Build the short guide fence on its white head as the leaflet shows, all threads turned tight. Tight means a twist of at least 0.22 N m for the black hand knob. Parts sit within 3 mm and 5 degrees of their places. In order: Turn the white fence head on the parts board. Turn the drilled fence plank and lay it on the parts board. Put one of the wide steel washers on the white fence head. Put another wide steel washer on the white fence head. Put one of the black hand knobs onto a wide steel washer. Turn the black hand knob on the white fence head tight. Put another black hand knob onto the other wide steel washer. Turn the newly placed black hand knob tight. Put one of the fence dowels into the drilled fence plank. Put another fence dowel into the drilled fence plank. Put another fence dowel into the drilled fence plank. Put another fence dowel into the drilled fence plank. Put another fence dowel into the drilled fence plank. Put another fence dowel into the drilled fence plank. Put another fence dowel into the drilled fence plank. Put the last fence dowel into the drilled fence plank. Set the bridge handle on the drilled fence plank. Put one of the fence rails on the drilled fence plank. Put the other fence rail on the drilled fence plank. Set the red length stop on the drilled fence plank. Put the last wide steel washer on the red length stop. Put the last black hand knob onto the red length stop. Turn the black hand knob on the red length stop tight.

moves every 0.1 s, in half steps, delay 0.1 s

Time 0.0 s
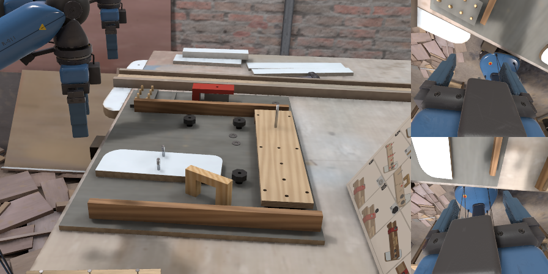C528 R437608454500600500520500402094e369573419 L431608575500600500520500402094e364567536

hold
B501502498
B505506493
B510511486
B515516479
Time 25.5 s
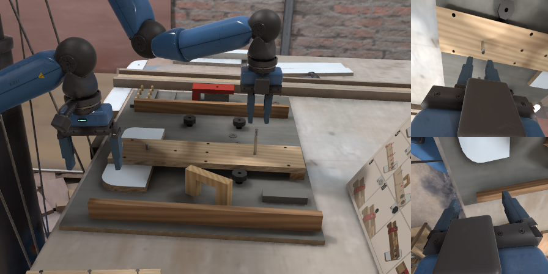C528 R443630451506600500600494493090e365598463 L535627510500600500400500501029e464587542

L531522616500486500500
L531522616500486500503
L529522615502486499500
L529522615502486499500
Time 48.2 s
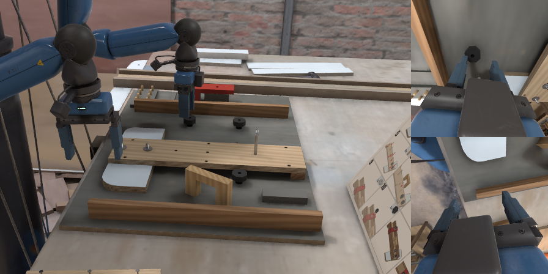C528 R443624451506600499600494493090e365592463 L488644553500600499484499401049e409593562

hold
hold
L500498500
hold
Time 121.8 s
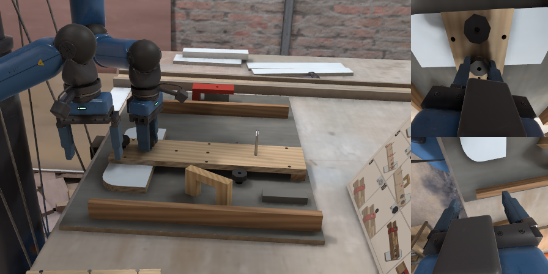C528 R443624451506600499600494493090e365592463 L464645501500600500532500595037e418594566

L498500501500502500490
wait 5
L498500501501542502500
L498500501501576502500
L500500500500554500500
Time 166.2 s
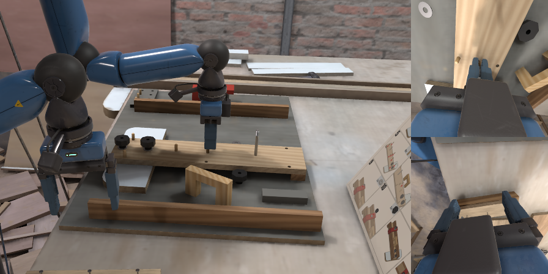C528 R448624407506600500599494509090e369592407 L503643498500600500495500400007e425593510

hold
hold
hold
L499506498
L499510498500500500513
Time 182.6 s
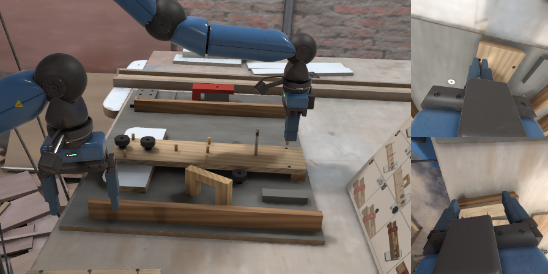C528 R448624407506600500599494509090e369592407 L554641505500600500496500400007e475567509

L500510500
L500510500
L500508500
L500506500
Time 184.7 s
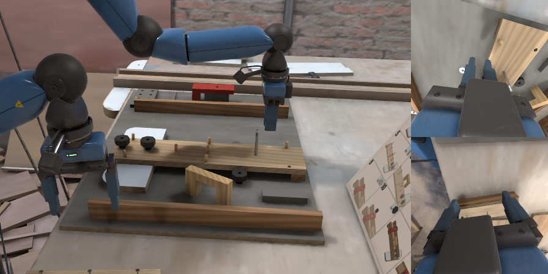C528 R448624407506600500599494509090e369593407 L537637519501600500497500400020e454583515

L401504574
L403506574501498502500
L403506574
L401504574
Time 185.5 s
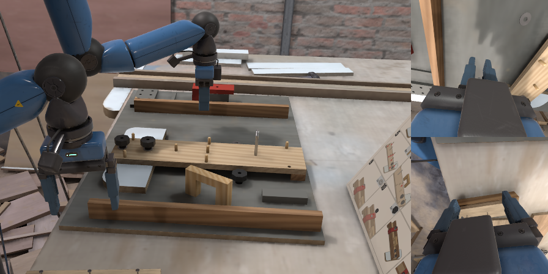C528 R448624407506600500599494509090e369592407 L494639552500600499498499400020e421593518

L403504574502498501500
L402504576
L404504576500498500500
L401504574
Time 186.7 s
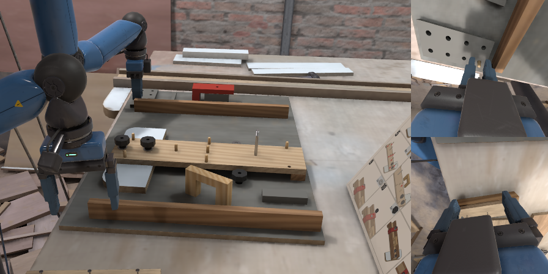C528 R448624407506600500599494509090e369592407 L446651589500600500501500400020e412594516

hold
hold
L500500500500500500480
hold
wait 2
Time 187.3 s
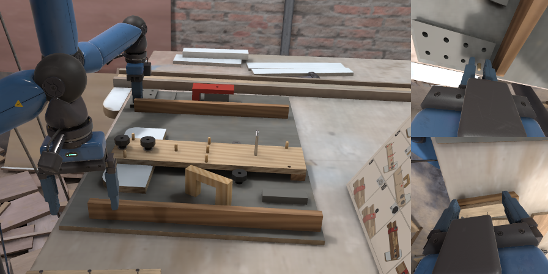C528 R448624407506600500599494509090e369592407 L446651589500600500501500400020e412594516

hold
hold
L500498500
L500486500
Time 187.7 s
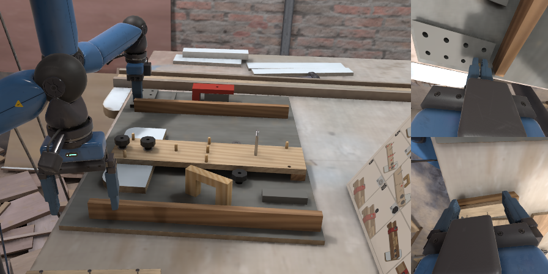C528 R448624407506600500599494509090e369592407 L446651589500600500501500400007e412594516

L501470498
L513448488
L527434473
L549442449
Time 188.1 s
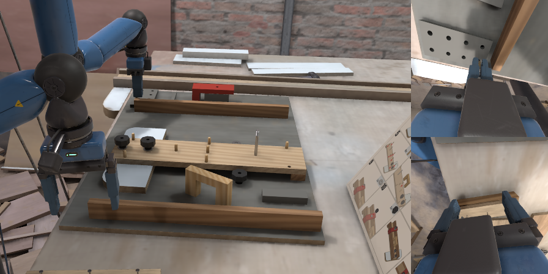C528 R448624407506600500599494509090e369592407 L448642587500600500501500400007e412594516

L570458428
L582472418
L587480415
L587482415
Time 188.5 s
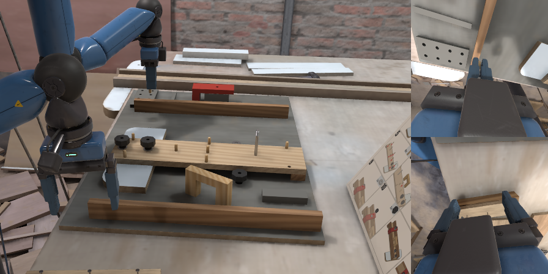C528 R448624407506600500599494509090e369592407 L464634571500600501501501400007e412594514

L585484415
L585484415
L587484415
L589484414499502498500
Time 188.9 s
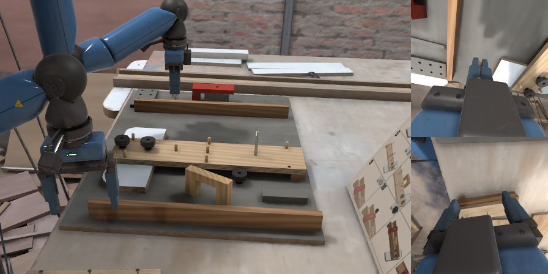C528 R448624407506600500599494509090e369592407 L485629550500600501501501400007e417594515

L589484414499502496500
L587482415
L587482415
L587484415
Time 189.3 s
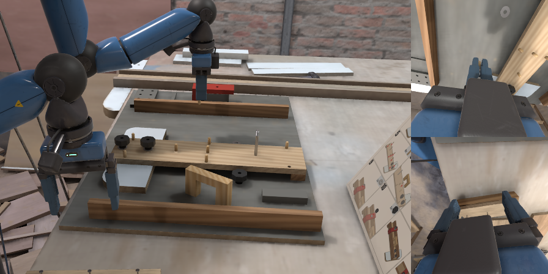C528 R448624407506600500599494509090e369592407 L502626533501600501500501400007e429592516

L587484415
L587482415498500501500
L586484413499500502500
L586490413
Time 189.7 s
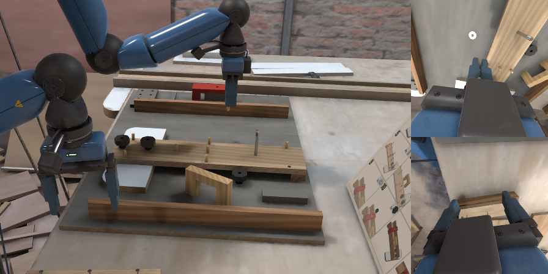C528 R448624407506600500599494509090e369592407 L521622514500600500500500400007e447586512

L587498415
L582520418
L579540423
L573554430499502498500
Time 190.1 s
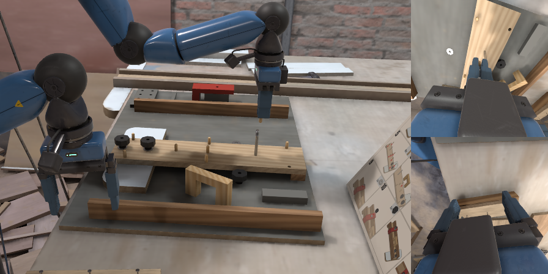C528 R448624407506600500599494509090e369592407 L539625496499600501500501400007e463577505

L564560436
L548554452
L532540469
L516522485
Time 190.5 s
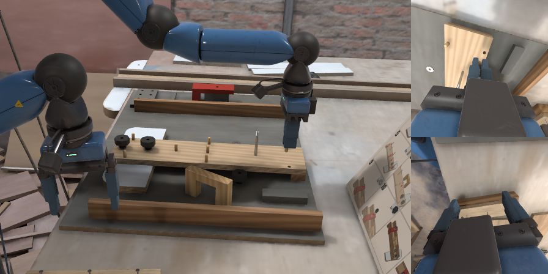C528 R448624407506600500599494509090e369592407 L551637483499600501499501400007e475566499

hold
hold
hold
hold
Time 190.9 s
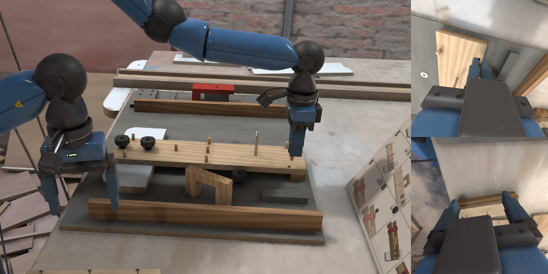C528 R448624407506600500599494509090e369592407 L553638482500600500499500400007e476565498

L496508501
L492518500
L494518500
L498512501
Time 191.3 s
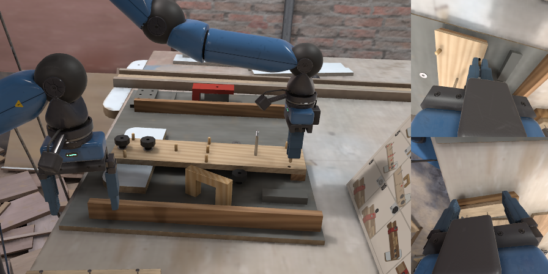C528 R448624407506600500599494509090e369593407 L551641482500600500499500400007e475566498

L502508499
L500508500
L500506500
L500508500
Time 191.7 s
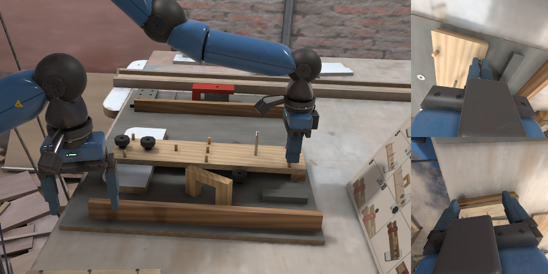C528 R448624407506600500599494509090e369592407 L552643482500600500499500400007e476565498

hold
hold
hold
R521504521502526499495 L498506501
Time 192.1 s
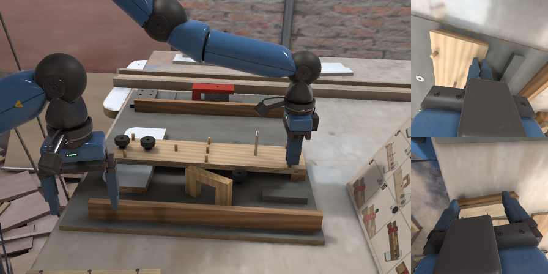C528 R448624407506600500599494509090e369592407 L552644482500600500499500400007e476564498

R543508543502552501486 L498510501500500500513
R561510561503572503500 L498508501
R572512570505586503478
R578514577504594501500
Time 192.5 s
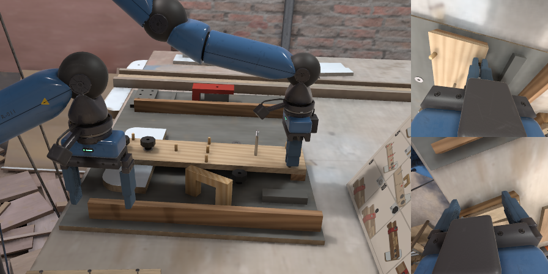C528 R459627417504600499594496466075e384594406 L552645482500600500499500400007e476564498

R578514578504596501491
R577512581504598501500
R579512580504598501492
R580514578504598501500 L500486500
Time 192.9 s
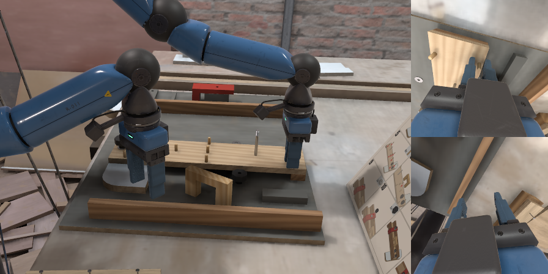C528 R476630435503600499546498411053e404592413 L551646482500600500499500400020e476564498

R580514578504598501492 L499472504
R578514578502596501500 L488464522
R575512575502590501496 L475464547500500500503
R560508559502572499500 L460478575
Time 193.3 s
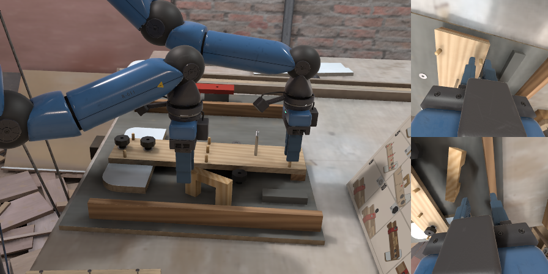C528 R494633452500600499474499403040e423585423 L550639486500600500499500400020e470571501

R540506542502552499500 L450492595500502500505
R521502521502528499500 L444500605
R506500506 L442500606501502502500
L444500605501502502500
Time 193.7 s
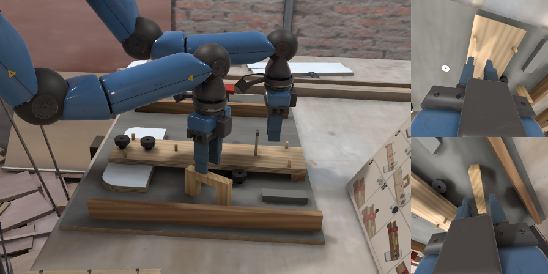C528 R502634460500600500444499417040e429581427 L539637507501600500498500400025e458581511

R499500498 L444502605500502500503
L445502607500502500500
L445502607501502502500
L446502604
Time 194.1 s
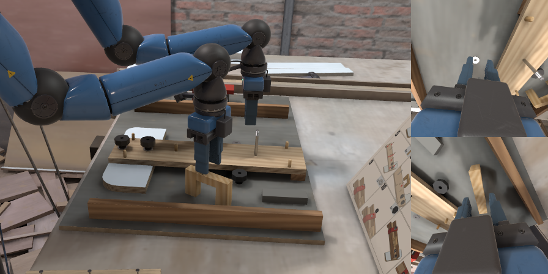C528 R501635460500600500445500417040e429581426 L527637530501600499496499400028e447586519

L446500604502502501504
L444500605
L446500604500502500500
L448500602500502500500
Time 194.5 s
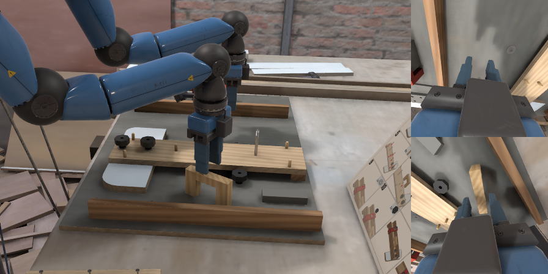C528 R502635460500600500445500417040e429581426 L515638554500600500495500400032e441588525

L450500597
L461500577502502501500
L474500552502502501503
L487500527
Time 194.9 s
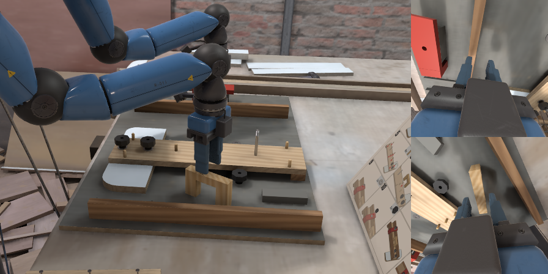C528 R501635460500600500445500417040e429581426 L506638573500600500493500400032e439588530

L496500507
hold
hold
hold
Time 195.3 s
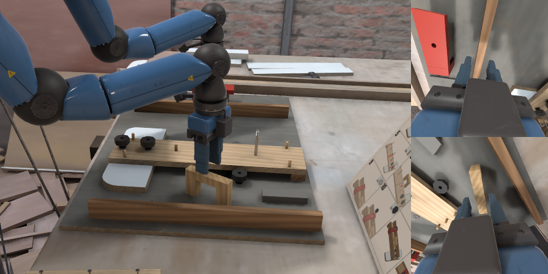C528 R502635460500600500445500417040e429581426 L505638575500600500493500400035e439588531

hold
R500522500500502500500
R501542498
R501544498
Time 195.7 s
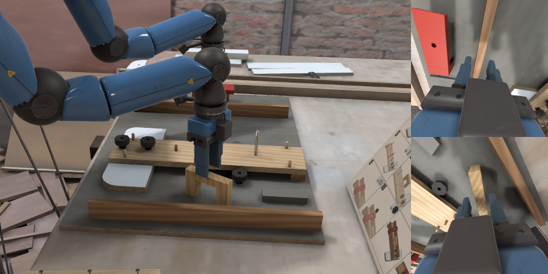C528 R502639459500600500444500417040e429581426 L505638575500600500493500400035e439588531

R500534500
R500518500
R500506500499500498460
hold
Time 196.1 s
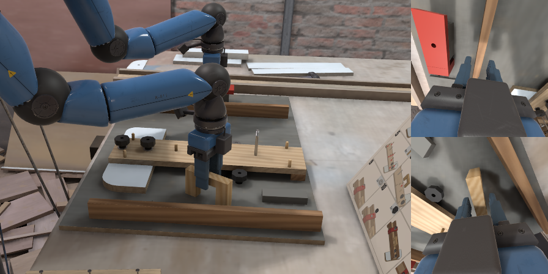C528 R502644459500600500444500417040e429581426 L505638575500600500493500400035e439588531

hold
hold
hold
hold
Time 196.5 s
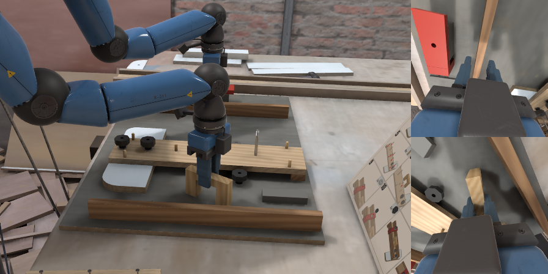C528 R502644459500600500444500417021e429581426 L505638575500600500493500400035e439588531

hold
R500496500
R498490501
R497472509500496500500
R493456525500490500500
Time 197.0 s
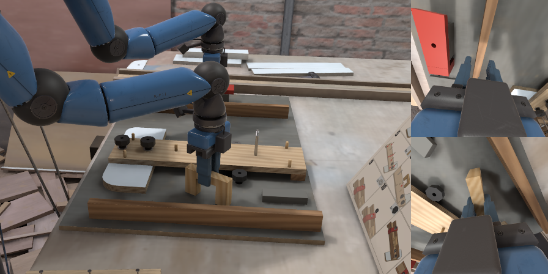C528 R501642460501600500445500416021e429581427 L505638575500600500493500400035e439588531

R485446555501480502500
R479446582501470502500
R477448595500466500500
R474456598500466500500
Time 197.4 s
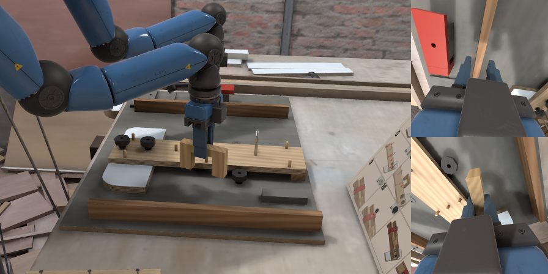C528 R497629479500600500466500406021e430578434 L505638575500600500493500400035e439588531

R474476598500466500500
R474496594500466500500
R481506573500472500500
R487508548502482499500
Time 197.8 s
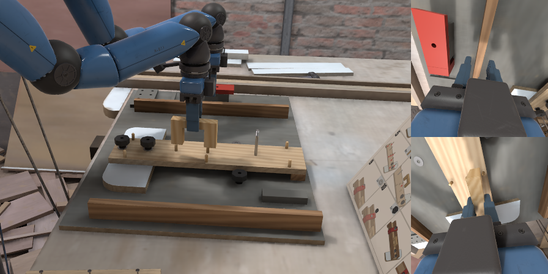C528 R492628496500600499487499401021e431572445 L505638575500600500493500400035e439588531

R494504523502492501500
R498500507 L499498498
R500498500500500500500
R499500498
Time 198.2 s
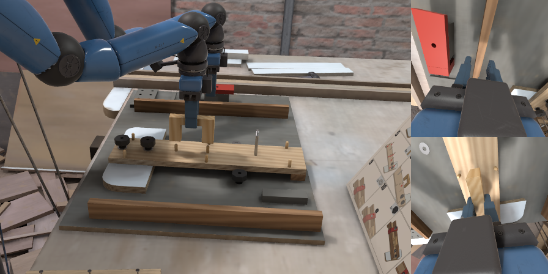C528 R492628499500600500491500400021e432571447 L505638575500600500493500400035e438588531

hold
R499504498
R501506498
R501508498
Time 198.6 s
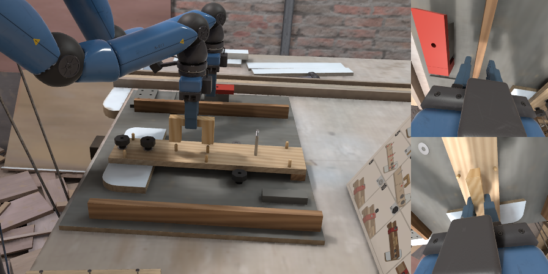C528 R492629499500600500491500400021e432571446 L505638575500600500493500400035e438588531

R500510500
R500510500
R500508500
R500508500
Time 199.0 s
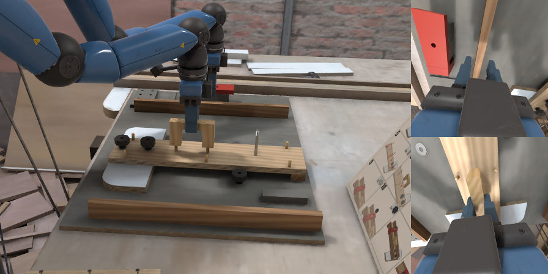C528 R492632499500600500491500400021e432571446 L505638575500600500493500400035e438588531

R500508500
hold
hold
hold
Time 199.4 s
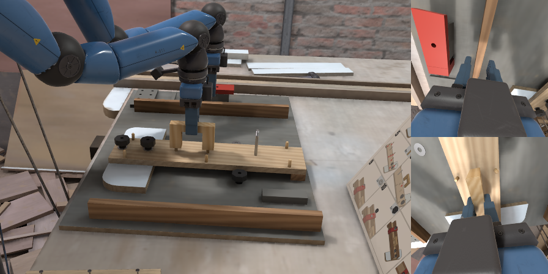C528 R492633499500600500491500400021e432571446 L505638575500600500493500400035e438588531

R498500499
R498502501
R500510500
R500518500
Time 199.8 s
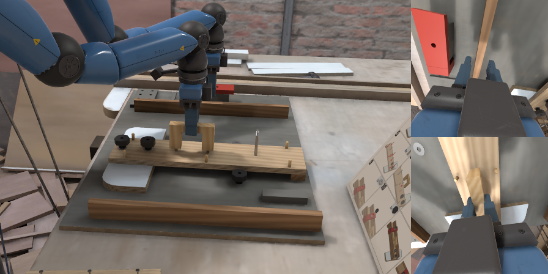C528 R492634499500600500491500400021e432571447 L505638575500600500493500400035e439588531

R500514500
R500506500500498500513
hold
hold
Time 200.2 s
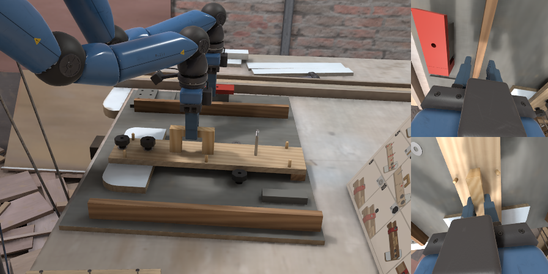C528 R492636499500600500492500400025e432571447 L505638575500600500493500400035e439588531

hold
R500496500
R500476500
R500456494
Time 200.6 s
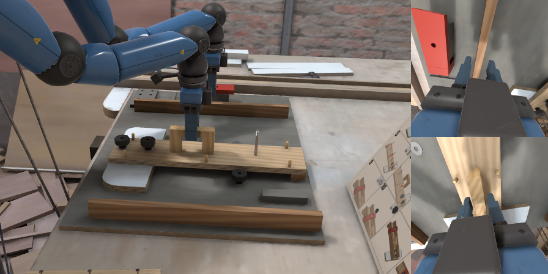C528 R492632499500600500492500400034e432571447 L505638575500600500493500400035e438588531

R503452468
R506462438
R510490411500500500500
R514514395
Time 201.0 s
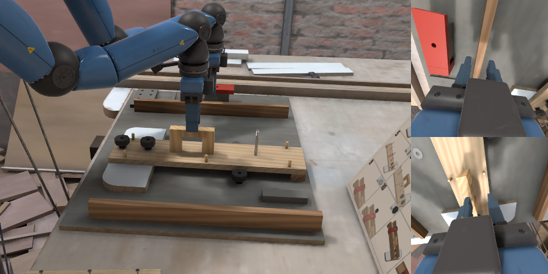C528 R493627487500600500492500400034e429577439 L504638575500600500493500400035e439588531

R514528389
R515532391
R515534391
R513534393
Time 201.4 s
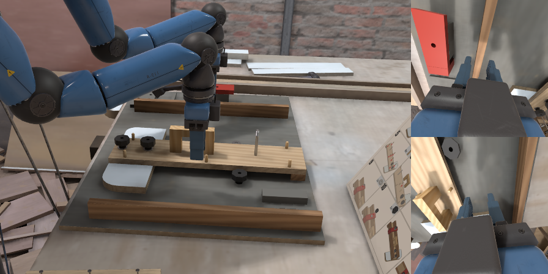C528 R496633462500600500492500400034e425583426 L505638575500600500493500400035e439588531

R512534396
R512530402500498500500
R511522426
R506516450
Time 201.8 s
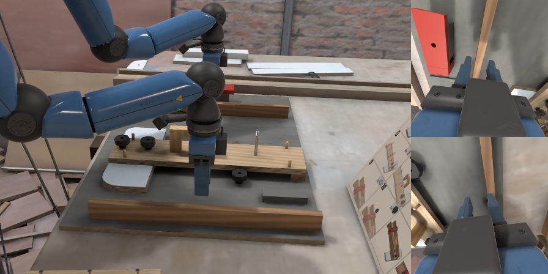C528 R499640441500600501493501400034e423586418 L505638575500600500493500400035e438588531

R503508476
R500502494
hold
hold
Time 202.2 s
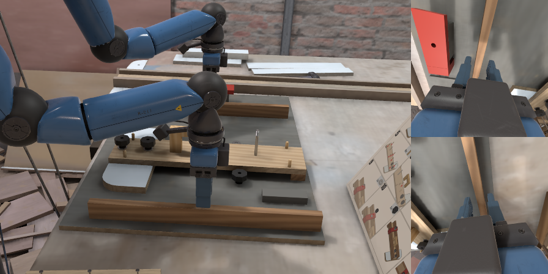C528 R499641438500600500493500400034e422586417 L505638575500600500493500400035e438588531

R500520500
R499542498
R499544498
R499536498
